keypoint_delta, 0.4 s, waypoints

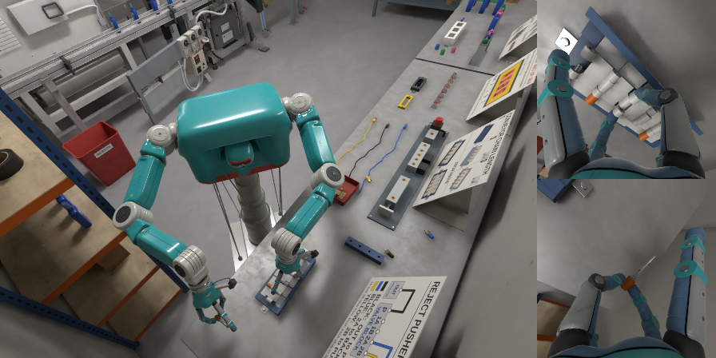R -254 899 226, 19 88 -44, -64 -23 -73, 9, tips 0 -11 123, 90 0 114, 0 11 123, -88 0 115. L -29 959 381, -1 100 0, 79 1 -61, 36, tips 0 25 123, 88 0 115, 0 -24 124, -91 0 113. Camera 995, -8 76 64, 99 11 0

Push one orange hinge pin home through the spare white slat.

R500500500494498493506502507t500504498i500500500m500495498r497500497 L500507500488499509512499491t500496499i501500500m500507498r499500499
